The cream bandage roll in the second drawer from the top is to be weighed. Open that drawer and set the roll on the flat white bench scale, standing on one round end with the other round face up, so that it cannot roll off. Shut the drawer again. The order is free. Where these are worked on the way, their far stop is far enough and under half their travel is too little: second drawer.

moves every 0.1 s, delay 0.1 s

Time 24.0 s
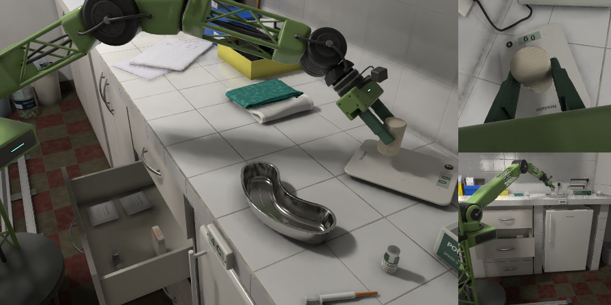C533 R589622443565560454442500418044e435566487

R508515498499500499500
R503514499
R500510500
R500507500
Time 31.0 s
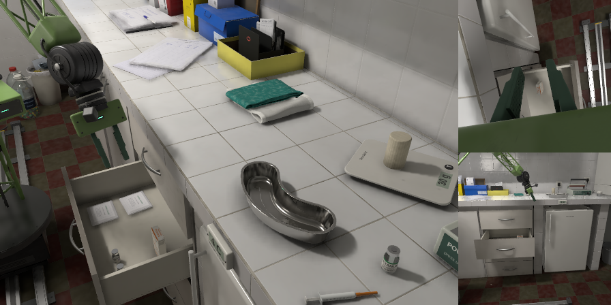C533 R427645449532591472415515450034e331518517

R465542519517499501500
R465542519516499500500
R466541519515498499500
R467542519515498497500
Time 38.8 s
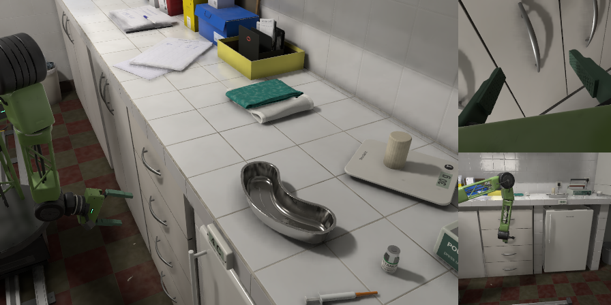C533 R405737518578547541459588478104e364592485

hold
hold
hold
hold
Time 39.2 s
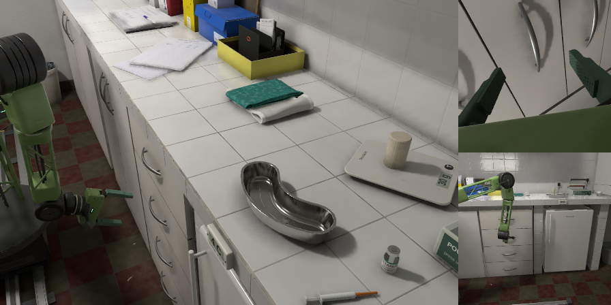C533 R405737518578547541459588478104e364592485

hold
hold
hold
hold
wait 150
done
